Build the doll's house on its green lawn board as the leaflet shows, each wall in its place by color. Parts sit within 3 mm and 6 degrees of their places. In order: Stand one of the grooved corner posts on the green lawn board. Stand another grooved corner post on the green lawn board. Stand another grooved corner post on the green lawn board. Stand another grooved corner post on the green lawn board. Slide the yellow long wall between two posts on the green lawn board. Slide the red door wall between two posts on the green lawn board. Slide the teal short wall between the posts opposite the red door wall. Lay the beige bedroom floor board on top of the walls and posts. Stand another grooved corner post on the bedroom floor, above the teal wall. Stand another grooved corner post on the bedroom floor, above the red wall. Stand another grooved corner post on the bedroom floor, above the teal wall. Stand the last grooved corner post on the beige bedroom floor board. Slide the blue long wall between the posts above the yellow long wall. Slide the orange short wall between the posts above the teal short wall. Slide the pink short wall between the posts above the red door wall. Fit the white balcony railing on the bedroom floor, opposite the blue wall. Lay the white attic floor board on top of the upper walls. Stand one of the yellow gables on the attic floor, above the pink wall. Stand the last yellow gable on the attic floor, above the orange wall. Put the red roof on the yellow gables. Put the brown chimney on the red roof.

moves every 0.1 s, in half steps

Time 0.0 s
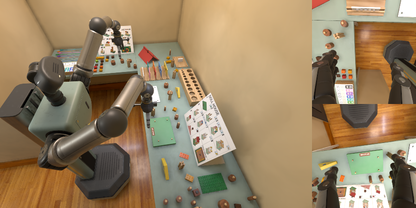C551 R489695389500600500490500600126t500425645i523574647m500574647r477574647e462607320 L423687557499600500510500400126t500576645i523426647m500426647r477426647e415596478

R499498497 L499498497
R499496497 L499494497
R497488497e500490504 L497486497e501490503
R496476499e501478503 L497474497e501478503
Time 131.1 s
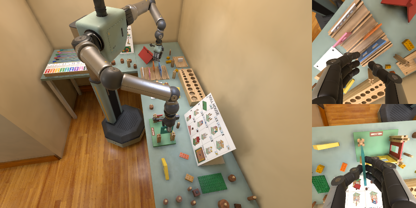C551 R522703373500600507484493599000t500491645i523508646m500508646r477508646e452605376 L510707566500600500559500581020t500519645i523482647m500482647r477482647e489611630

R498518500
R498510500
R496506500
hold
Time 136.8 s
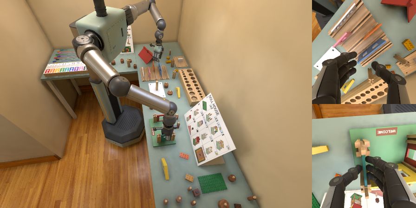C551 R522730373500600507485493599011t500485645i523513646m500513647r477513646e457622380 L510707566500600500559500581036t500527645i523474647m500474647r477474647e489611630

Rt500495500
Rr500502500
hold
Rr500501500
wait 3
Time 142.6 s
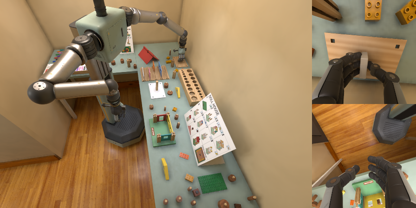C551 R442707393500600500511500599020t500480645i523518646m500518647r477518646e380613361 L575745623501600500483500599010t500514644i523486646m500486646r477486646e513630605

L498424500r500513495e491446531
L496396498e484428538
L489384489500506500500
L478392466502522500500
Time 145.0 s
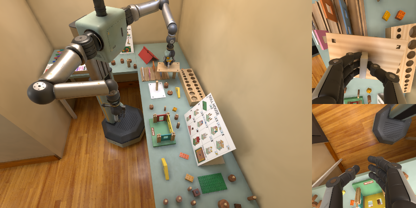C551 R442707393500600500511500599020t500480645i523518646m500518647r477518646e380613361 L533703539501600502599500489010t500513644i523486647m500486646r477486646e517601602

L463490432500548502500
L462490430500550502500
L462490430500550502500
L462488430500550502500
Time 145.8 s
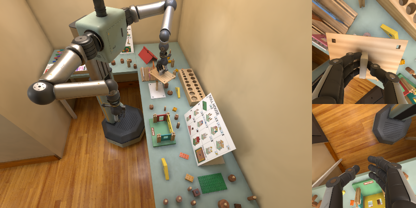C551 R442708393500600500511500599020t500480645i523518646m500518647r477518646e380613361 L517700507500600503565502424010t500513644i523486647m500486646r477485646e528595569

L458488422500550502500
L458488422500550502500
L455488418500550502500
L455488414500548502500e487488399
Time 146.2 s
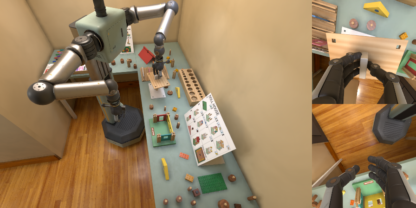C551 R442707393500600500511500599020t500480645i523518646m500518647r477518646e380613361 L508697488500600504531504405010t500513644i523486647m500486646r477486646e529594548

L455488416500544502500e482488403
L460488424500538502500e479492416
L465490435498532502500e476496426
L472492447498526500500
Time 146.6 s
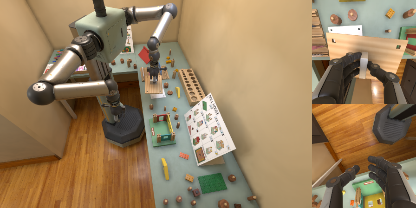C551 R442707393501600500511500599020t500480645i523518646m500518647r477518646e380613361 L499695471500600504502504400010t500513644i523486647m500486646r477485646e524591529

L478494460498520500500
L483494474500512500500
L490496485500506500500
L493496495
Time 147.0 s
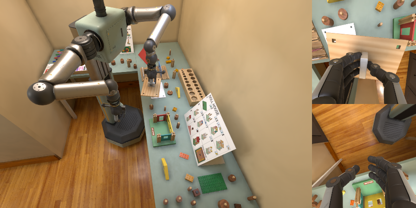C551 R442707393501600500511500599020t500480645i523518646m500518647r477518646e380613361 L496695464500600504491504400010t500513644i523486647m500486646r477485646e521591521

hold
hold
hold
L498498502500502500500
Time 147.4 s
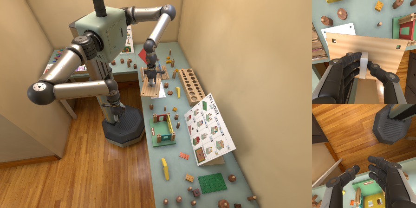C551 R442707393500600500511500599020t500480645i523518646m500518647r477518646e380613361 L495695463500600504491504400010t500513644i523486647m500486646r477485646e521591521

B501498501
L498498502500500500500 B503492504
L500498502 B507483509
B512473514
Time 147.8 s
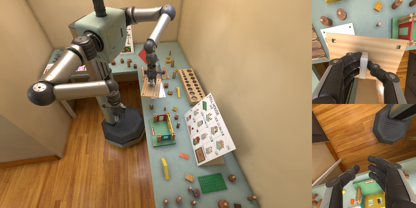C551 R443707391501600500510500599020t500480645i523518646m500518647r477518646e382613357 L496694462500600504492504400010t500513644i523486647m500486646r477485646e521591519

B517463519
B520456523
B522450526
Lt500478489i500515493m500514494 B524446529
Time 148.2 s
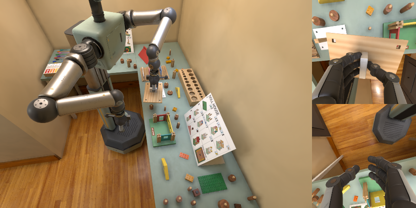C551 R452708372500600500504500600020t500480645i523518646m500518647r477518646e394613336 L500695447500600504499504400010t500513644i523486647m500486646r477485646e521591506

B526443531
B526442530
B526443529
B524447528
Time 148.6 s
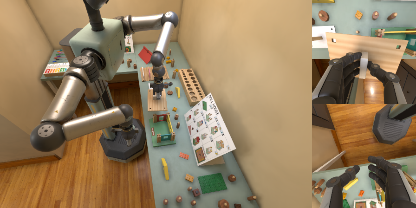C551 R466707350501600500494500600020t500480645i523518646m500518647r477518646e411613308 L507695428499600504508504400010t500514644i523486646m500486646r477485646e523591490

B522453525
B519459522
B514468517
R497496508498500500500 B510476513
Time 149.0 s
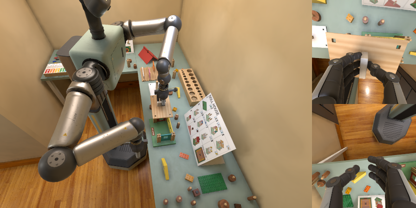C551 R478708334500600500488500599020t500480645i523518646m500518647r477518646e426613289 L514695415499600504514504401010t500514644i523486646m500486646r477485646e525591478

B506487507
hold
hold
L497520510 B500500500
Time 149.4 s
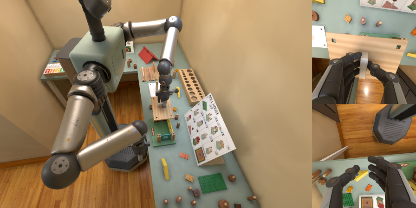C551 R480707332500600500486500599020t500480645i523518646m500518647r477518646e429613286 L515695413499600504516504401010t500514644i523486646m500486646r477485646e526591476

L499542508500498500500
L501546504
L502536502500498500500
L499524506
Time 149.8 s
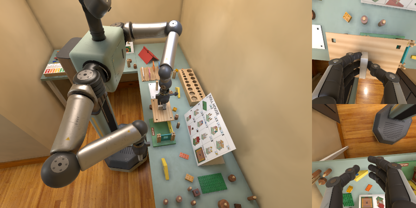C551 R480708331500600500486500599020t500480645i523518646m500518647r477518646e429613286 L515704414499600504517505402010t500514644i523486646m500486646r477485646e527597475

L497514508
L497506506
hold
hold
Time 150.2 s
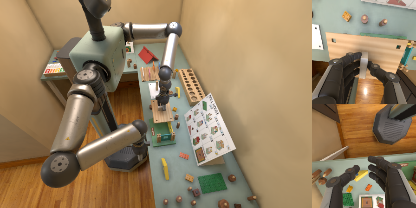C551 R480707332500600500486501599020t500480645i523518646m500518647r477518646e429613286 L515706415499600504517504402010t500514644i523486646m500486646r477485646e527599475

hold
hold
L497496504
L497496508
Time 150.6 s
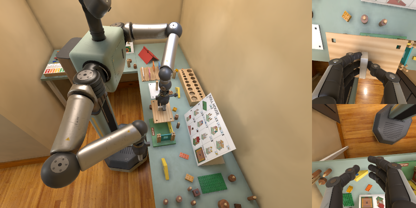C551 R480708332500600500486500599020t500480645i523518646m500518647r477518646e429613286 L515706415499600504517504402010t500514644i523486646m500486646r477485646e527598475

hold
L499498504
hold
hold
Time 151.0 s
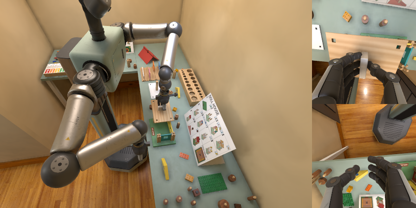C551 R480707332500600500486500599020t500480645i523518646m500518647r477518646e429613286 L515706415499600504517504402010t500514644i523486646m500486646r477485646e527598476

hold
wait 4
L500498486
L505498466500498500500
L508500449
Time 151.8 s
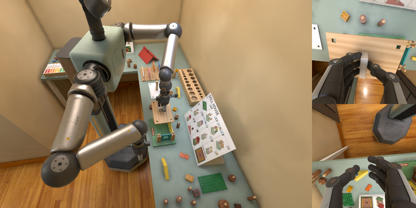C551 R480707332500600500486501599020t500480645i523518646m500518647r477518646e429613286 L516706412499600504518504402010t500514644i523486646m500486646r477485646e526599472

L509500439502500502500
L510498435
L509500439
L507506453
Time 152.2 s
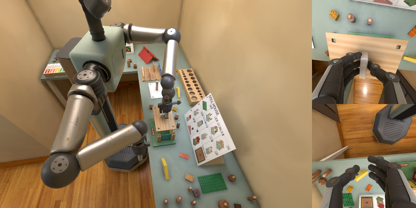C551 R480708331500600500486500599020t500480645i523518646m500518647r477518646e429613286 L518707398497600505518506402010t500514644i523486646m500486646r477485646e523601459

L504512470
L502514486
L498516498500498500500r500514494
L498514502
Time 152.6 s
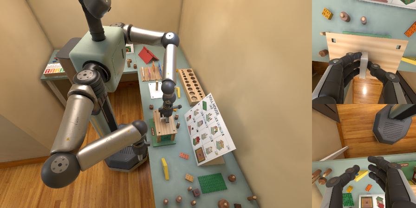C551 R480707332500600500486500599020t500480645i523518646m500518647r477518646e429613286 L519710393497600506518506402010t500514644i523486646m500486646r477485646e521604455

L500506502
L500500502
hold
hold
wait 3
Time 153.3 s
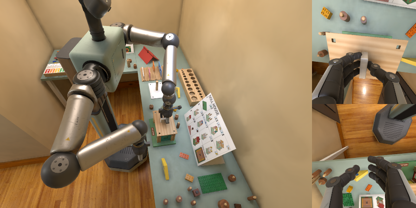C551 R480707332500600500486500599020t500480645i523518646m500518647r477518646e429613286 L519712393497600506518506402010t500514644i523486646m500486646r477486646e521605454

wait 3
L498500502
L496504501500502500500
L495508503
L497508504
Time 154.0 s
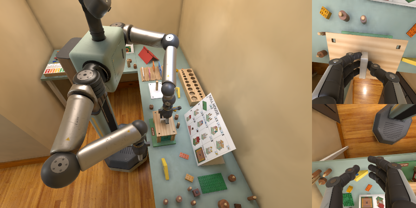C551 R480707332500600500486500599020t500480645i523518646m500518647r477518646e429613286 L519713393497600506518506402010t500514644i523486646m500486646r477486646e521605454

L498508502
L498508502
L498508502
L500508502
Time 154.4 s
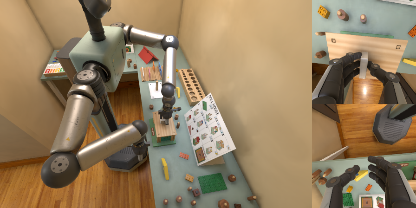C551 R480707332500600500486500599020t500480645i523518646m500518647r477518646e429613286 L519715393497600506518506402010t500514644i523486646m500486646r477486646e521607453

L500508502
L498506502
L497506504
L497508504
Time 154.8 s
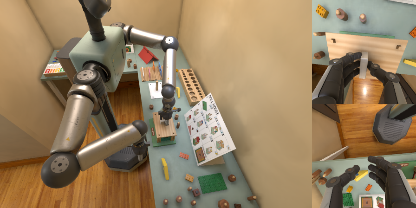C551 R480707332500600500486500599020t500480645i523518646m500518647r477518646e429613286 L519718393497600506518506402010t500514644i523486646m500486646r477486646e521608453

L498508502
L498508502
L498498502t500479490
hold
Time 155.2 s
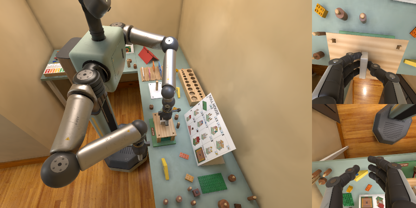C551 R480707332500600500486500599020t500480645i523518646m500518647r477518646e429613286 L519718393497600506518506402010t500514644i523486646m500486646r477486646e521609453

L500498502
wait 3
Lt500483492i500512495m500512495r500511495
Lt500493497i500505498m500504498r500504498
Lt500501500i500499500m500499500r500499500
hold
Lt500501500
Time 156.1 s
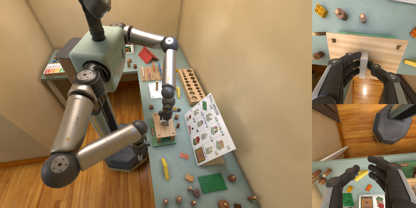C551 R480707332500600500486500599020t500480645i523518646m500518647r477518646e429613286 L519718393497600506518506402014t500516645i523484647m500484646r477484646e521609453

Li500499500m500499500r500499500
Lt500502500i500498500m500498500r500498500
Lt500507500i500494500m500493500r500493500
Lt500508500m500494500r500494500
Lt500506500m500497500r500497500
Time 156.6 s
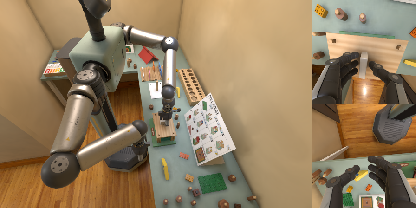C551 R480707332500600500486500599020t500480645i523518646m500518647r477518646e429613286 L519718393497600506518506402026t500522645i523479647m500478646r477478646e521609453

Lm500499500
hold
hold
L497482504
L497464504498500500500
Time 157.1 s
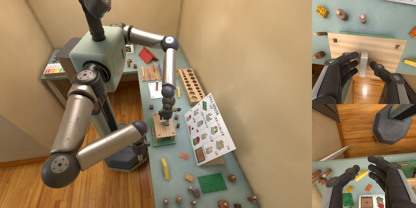C551 R480708332500600500486500599020t500480645i523518646m500518647r477518646e429613286 L519716393497600506518506402028t500524645i523478647m500478646r477478646e521608453

L497462504494500497500
L497470504493500495500
L498486502492500497500
L498502502494500497500
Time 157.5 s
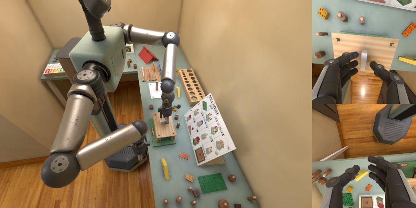C551 R480707332500600500486500599020t500480645i523518646m500518647r477518646e429613286 L519711393500600500518501402028t500524645i523478647m500478646r477478646e523604458

hold
hold
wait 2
Lt500502501i500497501m500498501r500497501
Lt500513505i500480504m500487504r500484503
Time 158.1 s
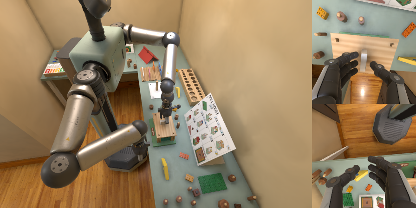C551 R480707332500600500486500599020t500480645i523518646m500518647r477518646e429613286 L519712393501600500518500402029t500524645i523478647m500478647r477477647e523605458

Lt500528505i500451500m500468504r500449500
Lt500541501i500439491m500457500r500438491
Lt500539497i500448484m500462496r500446484
Lt500526496i500470486
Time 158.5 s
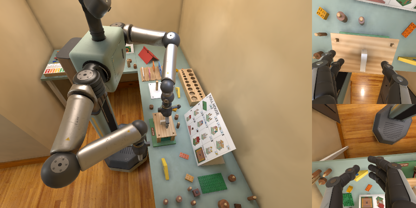C551 R480707332500600500486500599020t500480645i523518646m500518647r477518646e429613286 L519712393501600500518500402106t500560649i523417643m500436650r477417642e523605458

Lt500515496i500486491r500486491
Lt500508497i500489492r500489492
Li500492493
L499486506t500500499m500503500
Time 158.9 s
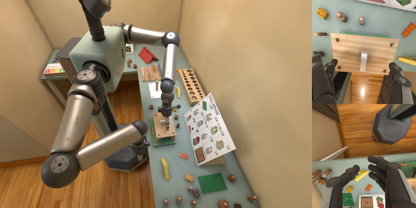C551 R480707332500600500486500599020t500480645i523518646m500518647r477518646e429613286 L519712393501600500518500402126t500574645i523399630m500427647r477399631e523605458

L500460516500498500500t500495500m500506500
L504450541500492500500t500491500m500509500
L509464578498484500500t500490500m500510500
L514486611498478500500t500491499m500510499
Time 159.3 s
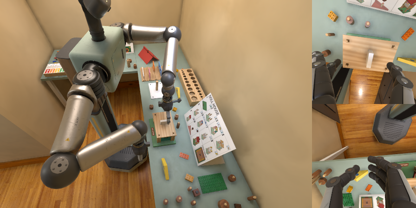C551 R480708331500600500486500599020t500480645i523518646m500518647r477518646e429613286 L520704402501600500524500403111t500566646i523402633m500437647r477398630e526599468

L518500626500472502500t500492499m500510499
L518508626500470502500t500494500m500510500
L516512626500470500500t500494500m500511500e501500615
L516512626500468500500t500493500m500511500
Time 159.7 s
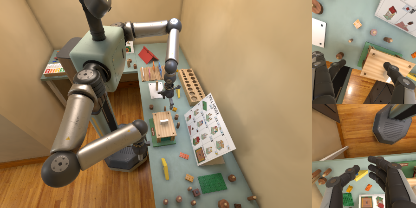C551 R480707332500600500486500599020t500480645i523518646m500518647r477518646e429613286 L524705426500600499542499409093t500558645i523402633m500448647r477398630e528600495

L516510626500466500500t500492500m500511500
L516510624500464500500t500491500m500511500
L518512626502464502500t500491500m500512500
L518512626500464502500t500491500m500505500e456504611
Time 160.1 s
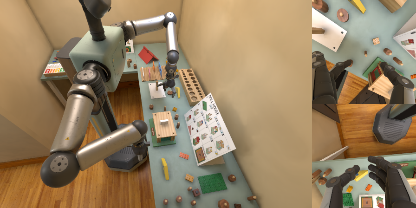C551 R480707332500600500486500599020t500480645i523518646m500518647r477518646e429613286 L529708456500600499567499425068t500549645i523402633m500463647r477398630e522601521

L518512626500462500500t500491500m500505500
L518510626500460500500t500492500m500504500
L516510624500462500500t500491499
L518510626502462500500t500494500m500501500
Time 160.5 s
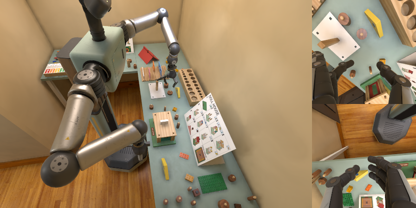C551 R480707332500600500486500599020t500480645i523518646m500518647r477518646e429613286 L533711484500600499585499448054t500540645i523402633m500468647r477398630e509603545

L518510626502460500500t500494499i500496497m500511498r500501501e433508573
L518512624500460500500t500499500i500495496m500501500r500500499e429514568
L520512624500460498500t500497500e431524559
L518512624500462498500t500497500r500499499
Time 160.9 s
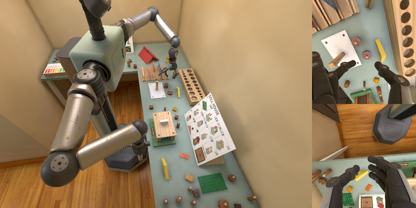C551 R480707332500600500486500599020t500480645i523518646m500518647r477518646e429612286 L537714512500600499597500476046t500535645i523399630m500472646r477399630e493607560

L518510624500462500500
L518510624500462500500
L519510622502462500500m500499500
L518510624502462500500
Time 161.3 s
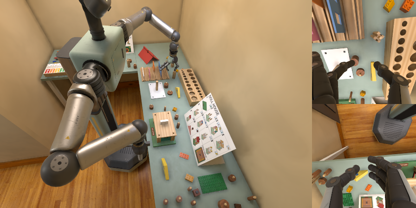C551 R480707332500600500486501599020t500480645i523518646m500518647r477518646e429613286 L541716539500600499600500505046t500533645i523398630m500470647r477397629e482610567

L518510624500464498500
L518512624500466498500
L518512626502466500500e511502496
L519510622502470500500e522500487
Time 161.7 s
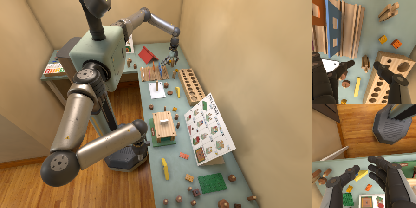C551 R480707332500600499486501599020t500480645i523518646m500518647r477518646e429613286 L544719567500600499595500531046t500533645i523398630m500469647r477397629e480611568

L518508610500474498500e526510488
L514508597500478498500e529520484
Re502500500 L512508587502480500500e538522477
L508508572502484500500
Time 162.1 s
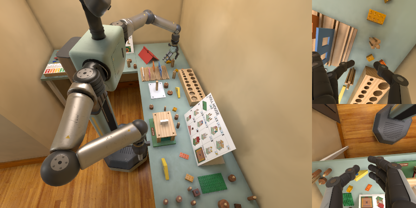C551 R480707332501600499486501599020t500480645i523518646m500518647r477518646e429612286 L548721589500600499588500547046t500533645i523398630m500469647r477397629e487614564

L507504560502488500500
L506500545502492500500
L504500531502494498500
L501500518
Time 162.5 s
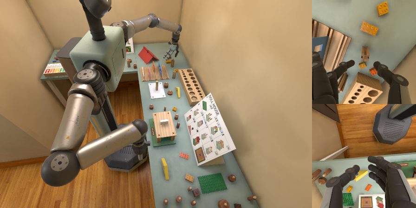C551 R480707332500600499486501599020t500480645i523518646m500518647r477518646e429613286 L550722600500600500585500553046t500533645i523398630m500469647r477397629e493619559

L499500508500498500500
hold
hold
hold
